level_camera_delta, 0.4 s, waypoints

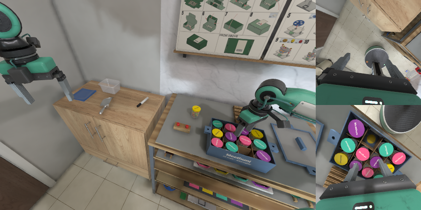R 378 441 351, 0 100 0, -92 0 -38, 62. L -342 235 319, 0 100 0, 99 0 13, 110. Base. Camera 568, 0 64 77, 100 0 0

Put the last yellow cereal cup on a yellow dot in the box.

R415508623501498499500 L500500499 B500500500
